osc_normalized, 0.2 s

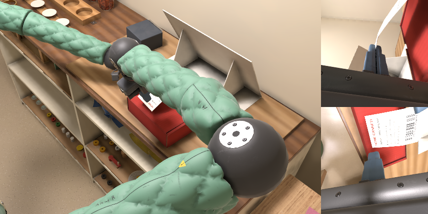R 661 159 169, 30 5 -95, 94 15 31, 0. L 758 241 148, 40 -91 11, 21 -2 -98, 0. Base. Camera 306 -531 939, 35 59 -72, 87 -50 1

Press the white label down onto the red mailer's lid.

[0.000, 0.000, 0.000, 0.000, 0.000, 0.000, 1.00, -0.010, -0.004, -0.085, -0.064, -0.016, -0.022, 0.99, 0.000, 0.000, 0.000]
